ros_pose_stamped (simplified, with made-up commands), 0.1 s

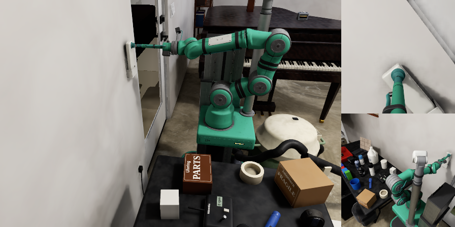R 51 -469 1215, 4 -100 2, -87 -5 -50, 0. Camera 1201 -44 1596, -82 -16 -55, -18 98 -2
pose: {position: {x: 0.0514, y: -0.4688, z: 1.2147}, orientation: {x: 0.361, y: -0.598, z: 0.626, w: 0.347}}
gripper: {position: 0.0000}

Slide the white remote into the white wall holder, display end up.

pose: {position: {x: 0.0511, y: -0.4696, z: 1.2117}, orientation: {x: 0.362, y: -0.598, z: 0.625, w: 0.347}}
